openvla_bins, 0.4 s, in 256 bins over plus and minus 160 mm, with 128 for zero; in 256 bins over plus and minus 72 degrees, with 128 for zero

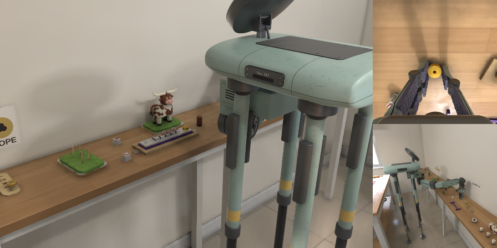R 277 -118 1970, 0 92 40, 76 -26 60, 25. Base. Camera 1554, 0 -92 -40

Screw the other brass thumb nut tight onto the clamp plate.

124 108 113 128 120 124 37 128 128 128
